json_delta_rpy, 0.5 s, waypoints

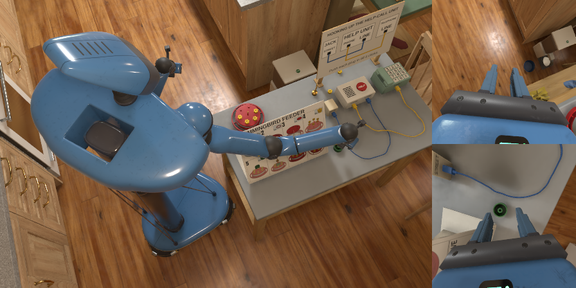R 513 -708 99, 29 -6 -96, -19 -98 0, 51. L 481 194 153, 50 19 -85, 35 -94 0, 30. Base. Camera -351 -641 1690, 33 26 -91, 49 -87 -7

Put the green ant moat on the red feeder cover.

{"right": {"position": {"x": 22.4, "y": 5.9, "z": -37.4}, "rotation": {"roll": 0.3, "pitch": 1.2, "yaw": 0.9}}, "left": {"position": {"x": -15.0, "y": 74.6, "z": 6.8}, "rotation": {"roll": 0.4, "pitch": -1.6, "yaw": 12.2}}}
